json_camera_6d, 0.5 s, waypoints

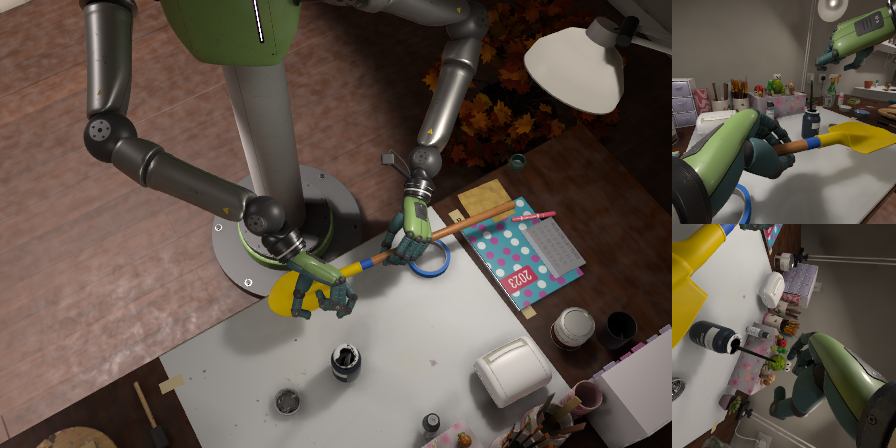R -22 177 1209, 1 99 10, 100 -1 5, 29, tips 16 17 107, 16 77 108, 7 44 74, -10 41 66, -21 39 59. L 108 69 1405, -54 77 33, -32 -55 77, 7, tips 16 -34 124, 21 -61 125, 4 -49 126, -12 -50 121, -27 -52 109. Camera 1387, -3 -46 -89
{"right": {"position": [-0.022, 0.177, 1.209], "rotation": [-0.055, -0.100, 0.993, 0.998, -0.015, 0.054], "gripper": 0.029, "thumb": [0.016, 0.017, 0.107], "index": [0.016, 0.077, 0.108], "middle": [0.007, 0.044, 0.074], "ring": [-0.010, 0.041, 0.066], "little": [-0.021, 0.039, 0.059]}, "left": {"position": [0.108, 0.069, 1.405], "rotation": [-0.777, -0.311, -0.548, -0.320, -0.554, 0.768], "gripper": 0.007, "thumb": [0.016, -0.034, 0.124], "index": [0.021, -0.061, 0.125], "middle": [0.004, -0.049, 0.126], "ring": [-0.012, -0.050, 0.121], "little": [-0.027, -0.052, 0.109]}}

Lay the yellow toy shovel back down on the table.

{"right": {"position": [-0.123, 0.126, 1.219], "rotation": [0.129, -0.200, 0.971, 0.992, 0.029, -0.125], "gripper": 0.029, "thumb": [0.015, 0.017, 0.107], "index": [0.016, 0.077, 0.108], "middle": [0.007, 0.044, 0.074], "ring": [-0.010, 0.041, 0.066], "little": [-0.021, 0.039, 0.059]}, "left": {"position": [0.109, 0.070, 1.404], "rotation": [-0.777, -0.310, -0.548, -0.320, -0.554, 0.768], "gripper": 0.000, "thumb": [0.017, -0.046, 0.120], "index": [0.021, -0.054, 0.123], "middle": [0.005, -0.045, 0.123], "ring": [-0.012, -0.050, 0.121], "little": [-0.027, -0.052, 0.109]}}
